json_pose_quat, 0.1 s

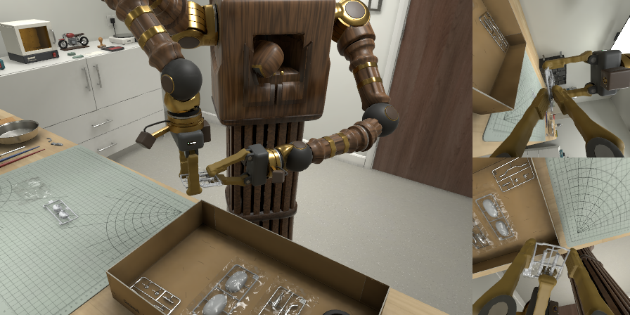R 458 -268 157, 0 0 -100, -98 -20 0, 52. L 440 -217 151, 23 -97 0, 9 2 100, 5. Camera 1052 -271 538, -86 15 -49, 17 99 0
{"right": {"position": [0.458, -0.268, 0.157], "rotation": [0.000, -0.775, 0.632, 0.000], "gripper": 0.052}, "left": {"position": [0.440, -0.217, 0.151], "rotation": [0.707, 0.697, 0.112, 0.050], "gripper": 0.005}}

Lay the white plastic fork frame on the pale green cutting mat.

{"right": {"gripper": 0.043}, "left": {"position": [0.441, -0.217, 0.149], "rotation": [0.707, 0.697, 0.113, 0.049], "gripper": 0.018}}
